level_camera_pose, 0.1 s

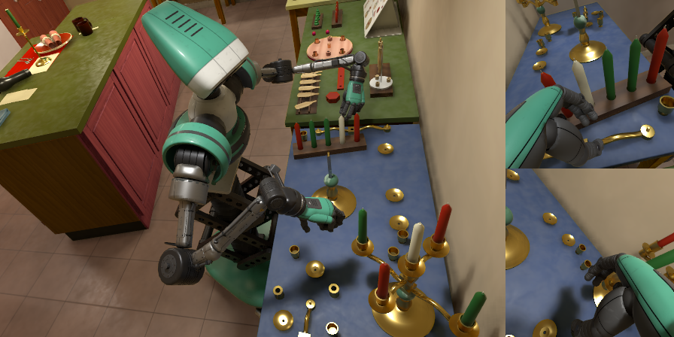R 11 814 560, 0 100 0, 99 0 15, 60, tips 15 9 124, 24 84 125, 6 84 125, -10 40 66, -21 40 59. L 170 925 1158, -41 91 2, 5 0 100, 28, tips 15 -26 124, 24 -69 125, 6 -68 125, -10 -40 67, -21 -39 60. Base. Camera 1022, -15 70 70, 98 22 0
R503703390500600500599500515060t500500500i500500500m500500500r500500500l500500500 L542731539459591502505500600028t500500500i500500500m500500500r500500500l500500500 B500500500

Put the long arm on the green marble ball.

R503704390500600500599500515060l499500500 L542738540457590508517500599028
